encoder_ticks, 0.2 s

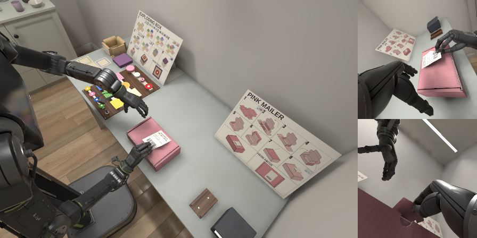R joints -17 11 -25 77 21 63 -11, 401 -123 105, 97 18 -17, 18 -6 98, 0, tips 12 33 104, 15 40 105, 4 43 104, -10 37 101, -23 40 92. L joints 27 34 -56 117 33 -60 13, 420 26 152, 4 -5 -100, -64 77 -6, 81, tips 12 8 104, 18 -87 105, 4 -87 105, -11 -88 102, -23 -86 87. Torso joints 861. Base. Camera 270 -490 858, 36 44 -82, 83 -56 5
1855,2174,1766,2923,2290,2761,1918,0,12,33,104,15,40,105,4,43,104,-10,37,101,-23,40,92,2355,2439,1408,3375,2428,1360,2194,81,12,8,104,18,-87,105,4,-87,105,-11,-88,102,-23,-86,87,861,0,0,2048

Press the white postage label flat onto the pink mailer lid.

1857,2172,1765,2909,2288,2771,1922,0,16,49,98,16,31,102,4,39,102,-10,36,100,-23,40,92,2355,2439,1408,3375,2428,1360,2194,80,12,8,104,18,-87,105,4,-87,105,-11,-88,102,-24,-86,86,861,0,0,2048
